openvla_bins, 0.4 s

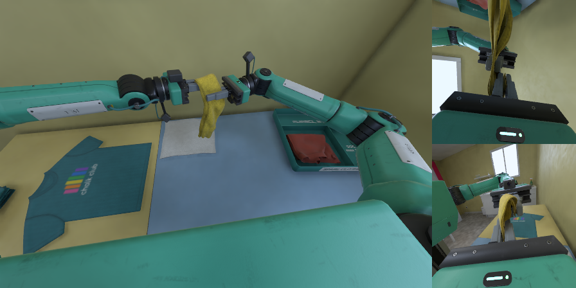R -23 -155 467, -90 33 -27, -43 -72 55, 5. L -32 -192 458, 91 -26 33, -41 -72 56, 6. Base. Head -8 52. Camera 586, 0 -61 -79

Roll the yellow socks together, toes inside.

128 128 128 128 128 128 0 127 125 131 127 127 128 39 128 128 128 128 128
